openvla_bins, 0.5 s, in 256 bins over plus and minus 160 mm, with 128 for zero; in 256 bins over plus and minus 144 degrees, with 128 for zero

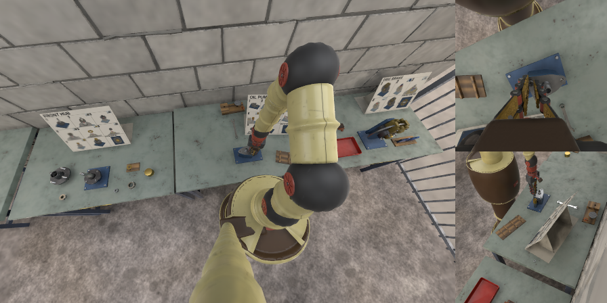R 161 1 986, 0 38 93, -98 -17 7, 11. Base. Camera 1027, 0 -38 -93

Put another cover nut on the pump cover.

129 130 132 128 128 128 12 128 128 128
